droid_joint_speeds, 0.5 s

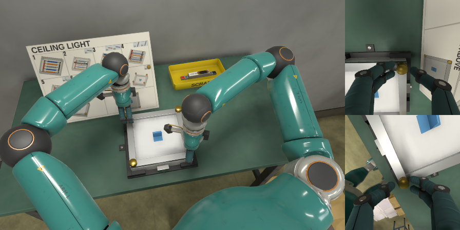R joints 132 52 -71 128 -71 90 -39, 341 -39 77, 0 -1 -100, 83 -56 1, 31, tips 0 -24 145, 12 24 147, -12 24 146. L joints 136 55 -91 86 -71 86 41, 571 98 74, 1 -1 -100, 95 -30 1, 31, tips 0 24 145, 12 -24 147, -12 -24 147. Torso joints 311. Base. Camera 65 158 738, 53 -25 -81, -41 -91 1

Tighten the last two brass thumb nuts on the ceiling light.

[-0.16, -0.06, 0.20, 0.00, -0.05, 0.18, -2.00, 0.76, 0.000, 0.000, 0.000, 0.000, 0.000, 0.000, 0.000, 0.000, 0.000, 0.14, 0.00, -0.21, 0.01, 0.12, -0.10, 2.03, 0.75, 0.000, 0.000, 0.000, 0.000, 0.000, 0.000, 0.000, 0.000, 0.000, -0.002, 0.000, 0.000, 0.000]
